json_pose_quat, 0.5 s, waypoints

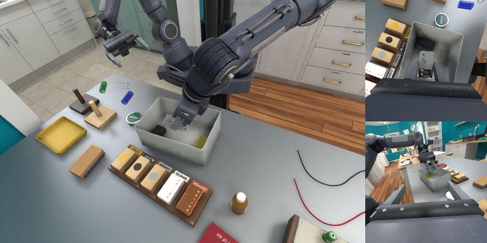R 383 -167 177, 48 86 -15, 86 -50 -10, 110. L 567 75 100, 4 -48 -87, -100 -10 0, 37. Camera 889 276 502, -59 -34 -74, -38 92 -12
{"right": {"position": [0.383, -0.167, 0.177], "rotation": [0.358, -0.674, -0.349, -0.543], "gripper": 0.110}, "left": {"position": [0.567, 0.075, 0.100], "rotation": [0.170, 0.718, -0.649, 0.184], "gripper": 0.037}}

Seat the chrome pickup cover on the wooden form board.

{"right": {"position": [0.383, -0.166, 0.177]}, "left": {"position": [0.601, 0.074, 0.135], "rotation": [0.169, 0.810, -0.502, 0.252], "gripper": 0.028}}
